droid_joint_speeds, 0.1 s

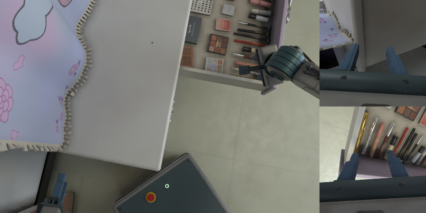R joints -23 54 111 37 -72 -50, 378 -513 758, 20 -15 -97, 92 -32 24, 52. L joints -24 12 111 59 -42 25, 424 189 748, 68 -55 -49, -30 41 -87, 50. Torso joints 763. Camera 330 -101 1657, 13 -9 -99, -56 -83 0

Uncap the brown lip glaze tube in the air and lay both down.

[0.53, -0.23, -0.88, 0.60, -0.07, -0.10, 0.53, 0.01, -0.07, -0.01, 0.02, -0.12, -0.72, 0.55, 0.000]
